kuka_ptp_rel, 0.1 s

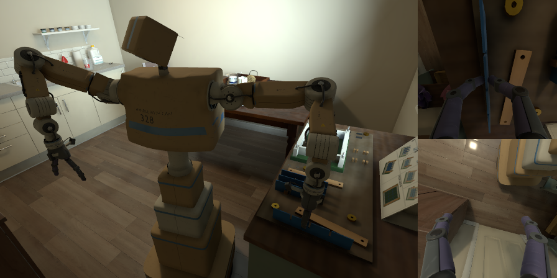R joints -38 136 19 130 -46 10 67, 296 -367 148, 0 0 -100, 0 100 0, 126, tips 0 -74 146, 0 74 147. L joints 15 97 -39 102 -64 2 82, 223 578 62, 0 0 -100, -95 30 0, 5, tips 0 9 146, 0 -12 146. Torso joints 519. Base. Camera 821 452 713, -82 -29 -49, -30 95 -6

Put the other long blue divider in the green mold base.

L: GRIP(0.0)
L: SET_thumb({thumb_x 0.0, thumb_y -0.9, thumb_z 0.0})
L: SET_index({index_x 0.0, index_y 1.2, index_z 0.0})
